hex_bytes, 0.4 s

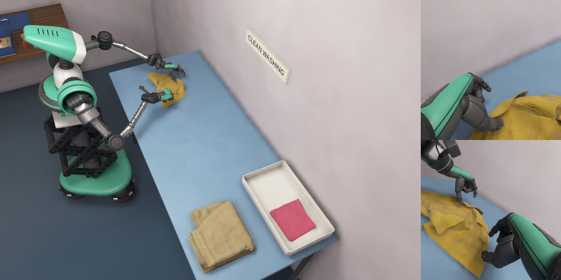R -248 1460 1547, 16 91 39, 72 -37 59, 20, tips 14 22 125, 15 71 125, 6 43 74, -10 40 66, -22 39 59. L -185 1469 1773, 45 87 -20, -87 37 -32, 43, tips 14 -7 125, 15 -86 126, 6 -43 74, -10 -40 66, -22 -39 59. Base. Camera 2320, 2 77 63, 100 -2 0

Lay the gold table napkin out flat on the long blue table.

7AF7DB8638647DE884CA58008008008008008008008008008008008008008008007FD80F8318008008008DA800800800800800800800800800800800800800800800800800800
